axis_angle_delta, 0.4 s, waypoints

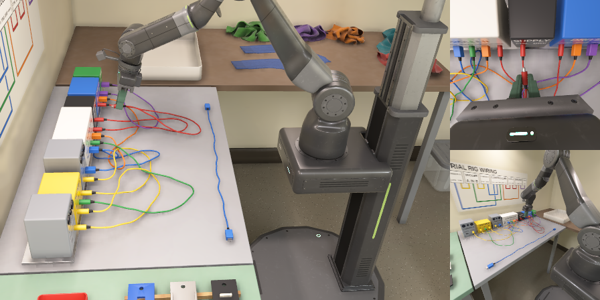R 684 -162 893, 26 3 -96, 7 -100 -1, 11. Base. Camera 564 1259 1689, -13 -82 -56, -99 11 6

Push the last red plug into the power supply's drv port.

position: 3.7 -3.6 -4.5; rotation: -0.09 -0.03 -1.00 4.5; gripper: 0.0
base: 0.0 0.0 0.0
